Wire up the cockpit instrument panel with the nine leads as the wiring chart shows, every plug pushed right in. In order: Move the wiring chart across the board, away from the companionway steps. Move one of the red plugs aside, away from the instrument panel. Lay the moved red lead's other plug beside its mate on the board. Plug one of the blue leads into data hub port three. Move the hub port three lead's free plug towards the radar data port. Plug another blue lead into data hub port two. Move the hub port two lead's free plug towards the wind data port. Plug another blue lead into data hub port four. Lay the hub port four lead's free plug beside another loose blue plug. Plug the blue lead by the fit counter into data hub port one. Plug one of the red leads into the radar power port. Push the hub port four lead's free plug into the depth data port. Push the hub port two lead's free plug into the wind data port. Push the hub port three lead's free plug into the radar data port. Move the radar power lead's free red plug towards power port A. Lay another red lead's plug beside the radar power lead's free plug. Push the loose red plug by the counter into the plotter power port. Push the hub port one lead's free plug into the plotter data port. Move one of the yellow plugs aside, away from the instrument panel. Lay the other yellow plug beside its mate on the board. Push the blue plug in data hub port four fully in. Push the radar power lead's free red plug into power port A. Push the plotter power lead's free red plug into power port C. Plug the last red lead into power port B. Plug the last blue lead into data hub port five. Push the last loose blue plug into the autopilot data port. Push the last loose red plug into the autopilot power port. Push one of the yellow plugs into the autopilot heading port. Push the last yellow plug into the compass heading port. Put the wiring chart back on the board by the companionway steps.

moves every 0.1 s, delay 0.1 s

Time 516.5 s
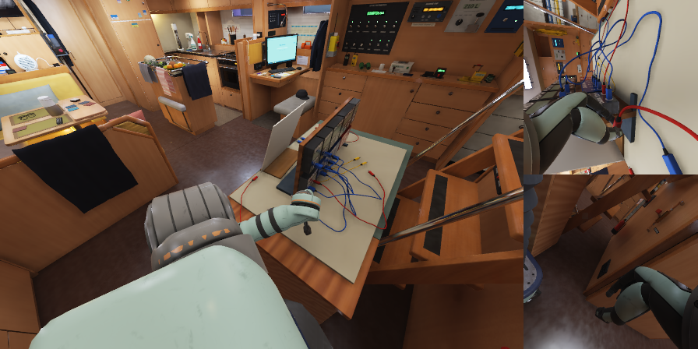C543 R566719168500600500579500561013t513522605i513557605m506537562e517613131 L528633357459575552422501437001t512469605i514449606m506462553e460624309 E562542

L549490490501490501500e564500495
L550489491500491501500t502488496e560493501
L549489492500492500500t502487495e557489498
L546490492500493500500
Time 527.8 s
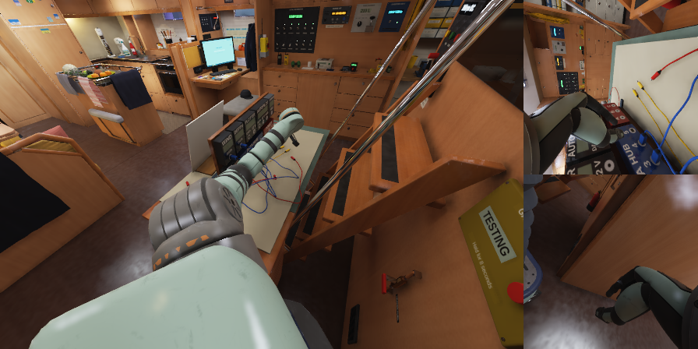C543 R566719168500600500579500561013t513522605i513557605m506537562e517613131 L516610432446578533447499415003t513472604i514449606m505463561e477596347 E562542

L505514478493513493500
L502518479493513493500
L498521481493513493500
L496522482493513493500
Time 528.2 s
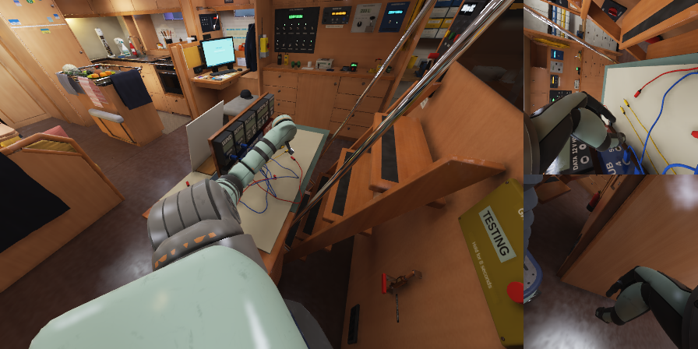C543 R566719168500600500579500561013t513522605i513557605m506537562e517613131 L519617421464586535430499429012t513478604i513443606m505463562e469602342 E562542

L495522484493512494500
L495520486493511495500
L496514489495508496500t500499500
L497509492497505497500
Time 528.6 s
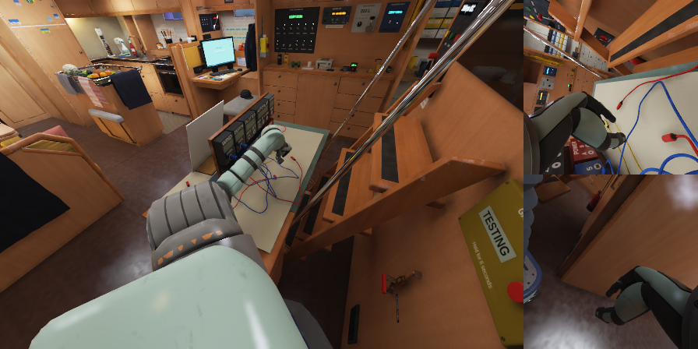C543 R566719168500600500579500561013t513522605i513557605m506537562e518613131 L518626415476592532419499441013t513478604i513443606m505463562e460605337 E562542

L499504496498503498500
hold
hold
hold
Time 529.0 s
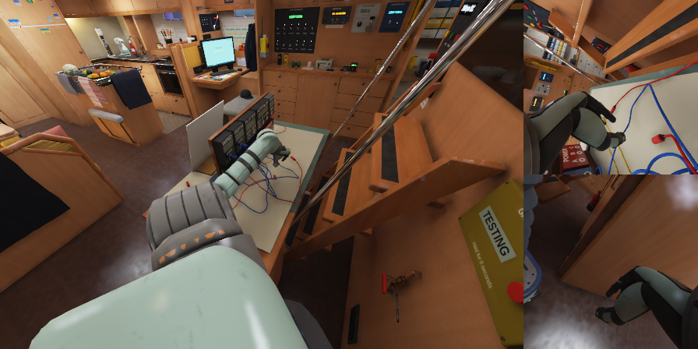C543 R566719168500600500579500561013t513522605i513557605m506537562e518613131 L517630412483594529415500447012t513477604i513443606m505463562e458606336 E562542

hold
L499506498501500501500t500501500
L498514496501499501500
L498520495501498501500
L497525495501498501500
